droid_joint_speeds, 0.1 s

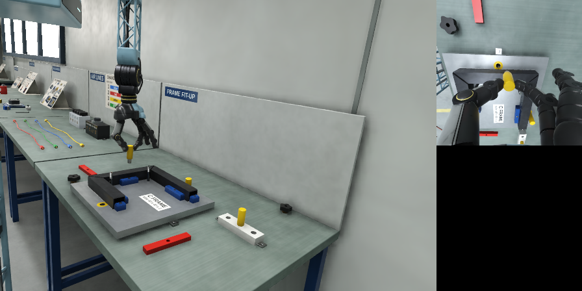R joints -61 68 -4 119 -10 -9 45, 330 395 165, 5 1 -100, 91 41 5, 17, tips 0 -22 175, 30 95 176, 0 19 177, -30 95 176. Torso joints 966. Camera 277 -772 481, 34 91 -24, 94 -32 10

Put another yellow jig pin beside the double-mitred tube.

[-0.04, 0.15, 0.00, -0.10, 0.04, -0.04, 0.00, 0.98, 0.000, 0.000, 0.000, 0.000, 0.000, 0.000, 0.000, 0.000, 0.000, 0.000, 0.000, 0.000, 0.000]
